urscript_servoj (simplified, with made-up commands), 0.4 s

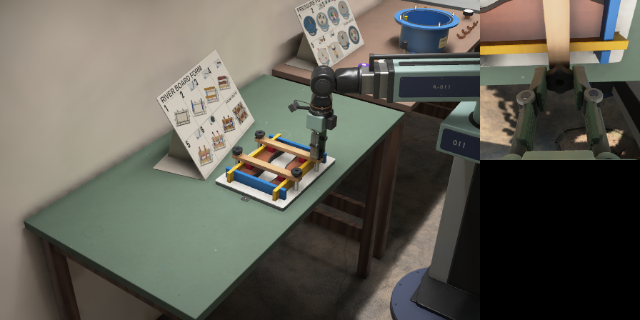R joints 61 86 16 16 0 -86 -152, 286 -432 86, 0 0 -100, -100 -1 0, 28. Torso joints 655. Base. Camera 1603 273 994, -67 -51 -54, -60 80 -1
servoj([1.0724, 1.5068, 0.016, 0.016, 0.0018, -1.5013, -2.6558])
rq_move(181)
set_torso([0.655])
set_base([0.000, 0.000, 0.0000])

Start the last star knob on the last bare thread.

servoj([1.0702, 1.5054, 0.016, 0.016, -0.0032, -1.5000, -1.7746])
rq_move(255)
